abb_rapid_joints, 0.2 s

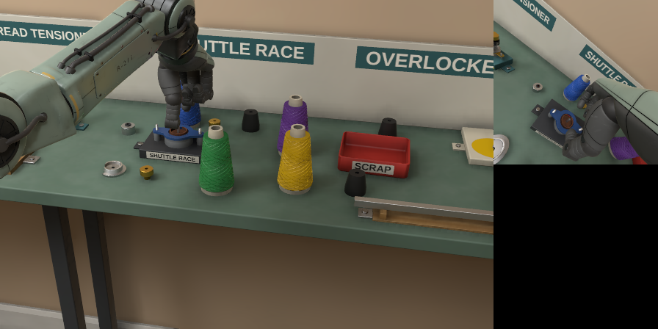R joints 0 9 95 13 -70 -22, 628 61 66, 0 0 -100, 93 36 0, 33, tips 21 20 133, 21 92 135, 8 53 90, -14 49 79. Torso joints 687. Camera -157 -557 546, 74 45 -50, 53 -85 1
MoveAbsJ [0.2,9.2,95.5,13.5,-70.4,-22.1], vmax, fine, tool0;
g_MoveTo 33.0;
Set_thumb [21.2,20.3,133.1];
Set_index [21.2,92.2,134.5];
Set_middle [8.0,52.6,89.9];
Set_ring [-13.5,48.7,79.4];
Set_torso [687.3];

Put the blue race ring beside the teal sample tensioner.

MoveAbsJ [-0.3,8.5,93.5,13.5,-67.6,-22.2], vmax, fine, tool0;
Set_thumb [21.0,19.7,133.0];
Set_index [20.5,92.0,134.9];
Set_middle [8.0,52.8,90.1];
Set_ring [-13.5,48.7,79.5];
